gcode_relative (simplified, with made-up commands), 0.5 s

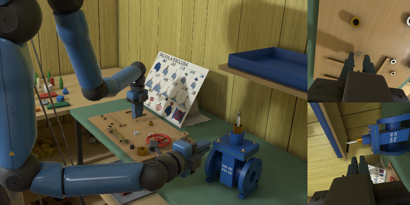R 521 -16 1002, 68 73 0, 0 0 -100, 7. L 287 610 824, 0 0 -100, -73 -69 0, 24. Base. Camera 373 -938 1497, 0 93 -37, 100 1 2

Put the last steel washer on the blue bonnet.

T1 G91 G1 X0.0 Y0.0 Z0.0 A0.0 B0.0 C0.0 S8.5
T2 G91 G1 X0.2 Y-0.4 Z-21.6
